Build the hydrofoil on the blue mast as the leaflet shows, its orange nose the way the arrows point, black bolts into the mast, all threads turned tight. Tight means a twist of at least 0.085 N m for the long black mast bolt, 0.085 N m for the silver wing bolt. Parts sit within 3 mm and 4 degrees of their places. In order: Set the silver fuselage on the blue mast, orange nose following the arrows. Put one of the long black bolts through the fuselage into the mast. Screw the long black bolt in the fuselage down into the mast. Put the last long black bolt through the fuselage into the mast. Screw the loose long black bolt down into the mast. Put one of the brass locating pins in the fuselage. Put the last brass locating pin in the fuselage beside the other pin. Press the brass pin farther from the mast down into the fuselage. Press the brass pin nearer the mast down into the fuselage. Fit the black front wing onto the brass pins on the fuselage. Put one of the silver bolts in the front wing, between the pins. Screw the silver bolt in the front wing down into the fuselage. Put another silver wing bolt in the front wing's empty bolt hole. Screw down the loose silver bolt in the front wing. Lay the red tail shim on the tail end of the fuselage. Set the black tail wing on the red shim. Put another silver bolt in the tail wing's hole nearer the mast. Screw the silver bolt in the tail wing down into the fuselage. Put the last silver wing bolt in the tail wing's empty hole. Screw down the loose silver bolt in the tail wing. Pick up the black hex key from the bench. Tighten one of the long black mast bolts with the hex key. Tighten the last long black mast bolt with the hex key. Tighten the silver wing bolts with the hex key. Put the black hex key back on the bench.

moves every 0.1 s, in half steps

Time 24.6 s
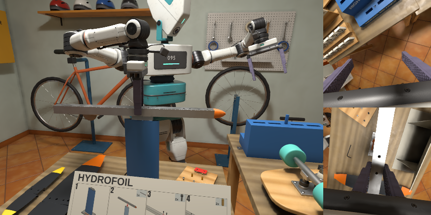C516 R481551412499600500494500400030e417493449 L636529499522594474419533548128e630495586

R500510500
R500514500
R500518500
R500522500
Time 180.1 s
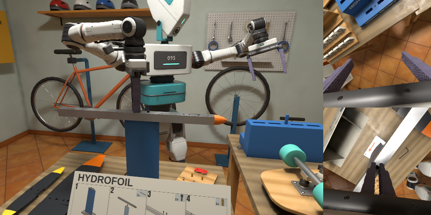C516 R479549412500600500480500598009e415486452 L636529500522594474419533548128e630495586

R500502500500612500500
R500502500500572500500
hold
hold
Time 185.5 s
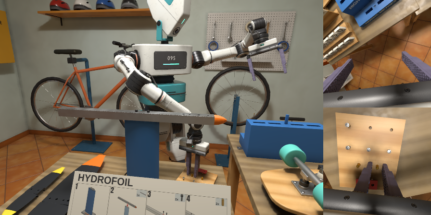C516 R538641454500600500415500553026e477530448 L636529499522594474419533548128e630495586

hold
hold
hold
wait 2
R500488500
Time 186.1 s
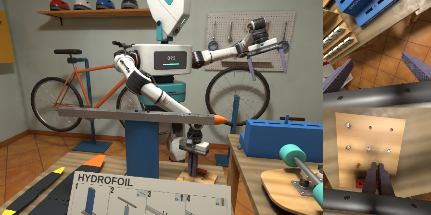C516 R538641454500600500415500553007e477530448 L636529499522594474419533548128e630495586

R500474500e500476494
R500460500
R500450500
R498430493502502501500
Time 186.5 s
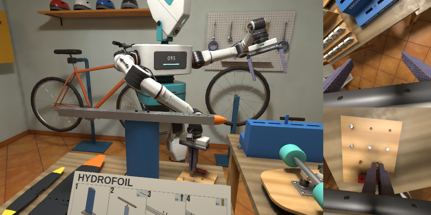C516 R538633454500600500415500553007e476524447 L636529500522594474419533548128e630496586

R494410486502504501500
R489398474500506500500
R485394465499510502500
R483392458501512502500
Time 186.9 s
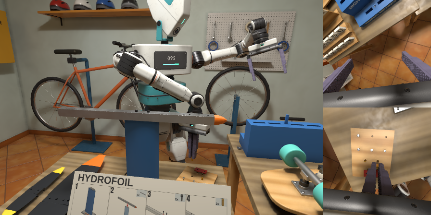C516 R536612448500600499418500557007e469511443 L636529499522594474419533548128e630496586

R482392453502512501500
R480394451500512500500
R480394451499512502500e468446502
R482394451501512502500e474446505
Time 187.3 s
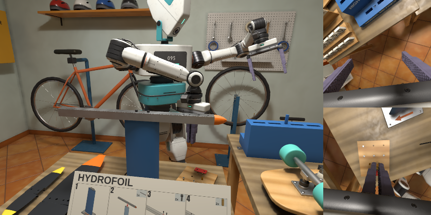C516 R531588438500600500423500564007e460499442 L636529499522594474419533548128e630495586

R484394454502512501500e475450508
R482394453500512500500
R481392455500510500500
R483390456502510501500
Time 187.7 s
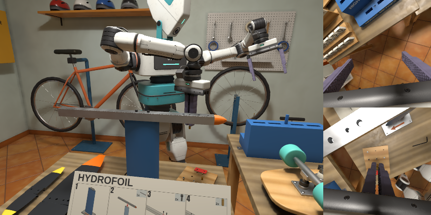C516 R528565428500600501429500571007e455489444 L636529499522594474419533548128e630496586

R484394454502512501500
R482404447499512502500
R479418442498512501500
R481444441498510501500
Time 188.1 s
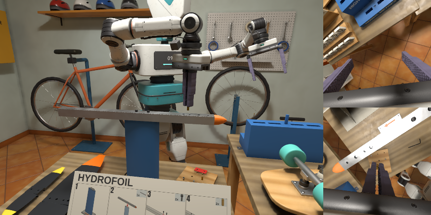C516 R524544417500600501436499577007e455482447 L636529500522594474419533548128e630495586

R484470446498508501500
R488490461498506501500
R492500475
hold
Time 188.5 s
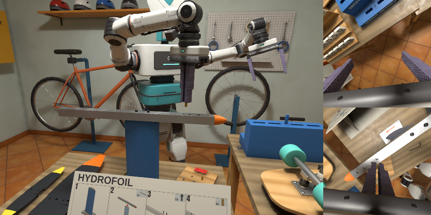C516 R521539408500600500439499579007e458482447 L636529499522594474419533548128e630495586

hold
hold
hold
R493512494
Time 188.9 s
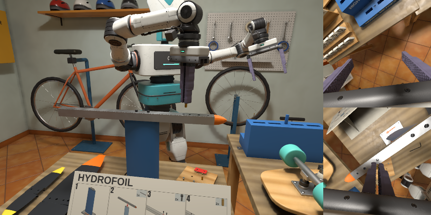C516 R521540408499600500439500579007e458482447 L636529500522594474419533548128e630495586

R489526489
R490526491
R495516496
hold
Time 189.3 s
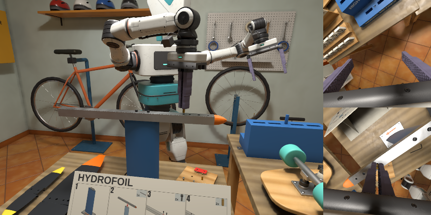C516 R519544406500600500439500580007e456484446 L636529499522594474419533548128e630495586

hold
R502500501
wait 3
R500502500
R499506502
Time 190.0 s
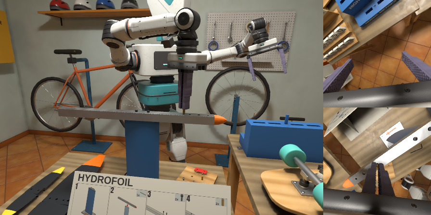C516 R519545406500600500439500579007e456484446 L636529499522594474419533548128e630495586

R498508501
R498508499
R500510500501500498500
R500512500
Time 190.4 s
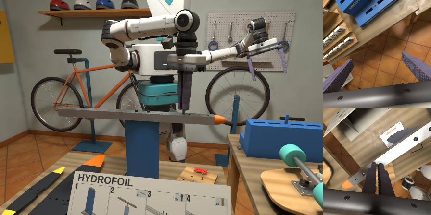C516 R519545406500600500439500579007e455484446 L636529500522594474419533548128e630495586

R500516500
R500518500
R500518500
hold
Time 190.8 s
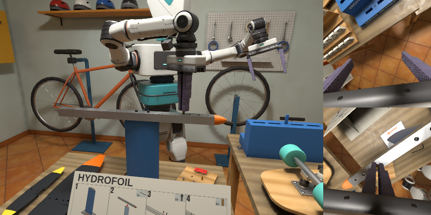C516 R519546406501600499439501579007e455485445 L636529500522594474419533548128e630495586

R501502498
hold
hold
hold
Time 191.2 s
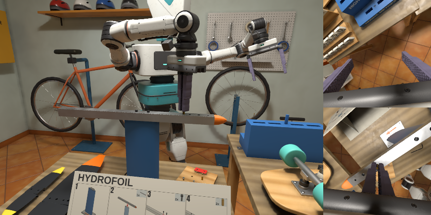C516 R519546406500600500439500579007e455485445 L636529500522594474419533548128e630496586

hold
hold
R500502500500500500511
hold
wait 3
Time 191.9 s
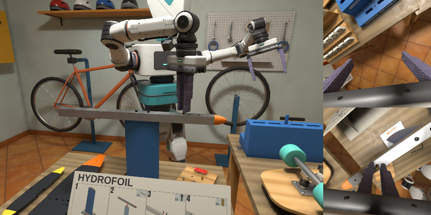C516 R519547406500600500439500579018e455485445 L636529499522594474419533548128e630495586

hold
R500496500
R500486500
R499474502500500500508
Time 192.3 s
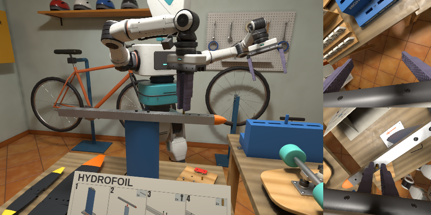C516 R519545406500600500439500579025e455485446 L636529499522594474419533548128e630495586

R499458502
R504456507498494499500
R517488530497472497500
R527530551493450494500
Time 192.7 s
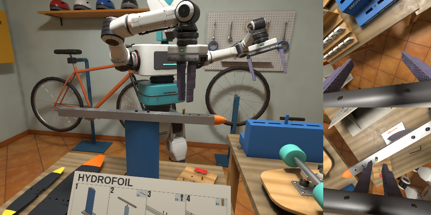C516 R521540411502600498429503570026e455482447 L636529500522594474419533548128e630495586

R532570557492442492500
R532592555494444492500
R531602552493446494500
R530604548491444495500
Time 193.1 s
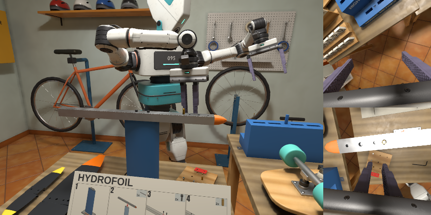C516 R528560422508599494406510534026e450488444 L636529499522594474419533548128e630495586

R531604546489444495500
R531606544487442494500
R530606540487442494500e508540492
R531606538485442496500
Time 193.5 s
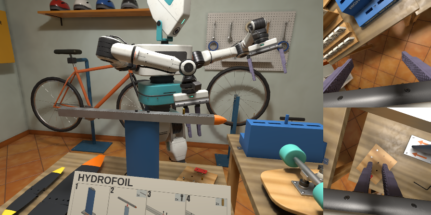C516 R535583431515598490402514490026e451498442 L636529499522594474419533548128e630495586

R531606538484442498500
R530606540484444498500
R530606540482444497500
R530606540482446499500e541548503
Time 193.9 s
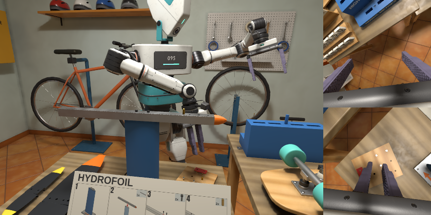C516 R542606440522596485416511448026e458509441 L636529499522594474419533548128e630495586

R529600537482448499500e545548509 Le501504496
R526590534482454499500e543546510
R521574529484462500500
R515558521487470501500
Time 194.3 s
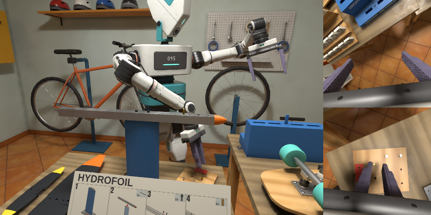C516 R547625447527594481437502422026e467519443 L636529500522594474419533548128e631496586

R511536511494482500500
R505520505496490499500
R501506502498496499500
hold
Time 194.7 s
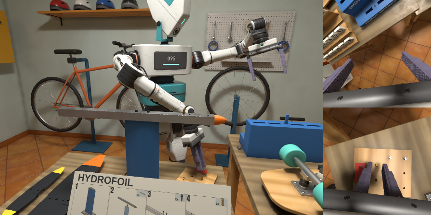C516 R548629449528594480443500418026e470522444 L636529499522594474419533548128e631496586

hold
R500500500
R502504501
R505516497
R508528494
